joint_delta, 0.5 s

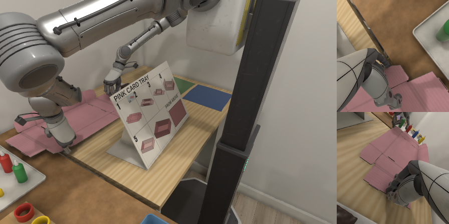R joints 57 27 -91 75 99 -29 -49, 578 -19 19, 0 0 -100, -2 100 0, 0, tips 17 44 133, 25 55 135, 7 54 135, -11 55 131. L joints 26 72 -74 108 60 -42 -130, 463 424 41, 64 -13 -76, 77 14 62, 42, tips 12 -11 131, 16 -91 132, 7 -47 80, -11 -44 71. Torso joints 941. Base. Camera -196 785 630, 40 -74 -54, -86 -51 7

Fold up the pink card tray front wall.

R499499500497500500498500t500502499i499498499m500500500r500501500 L494490504516477500525499t500500499i500500500m500500500r500500500 B500500500
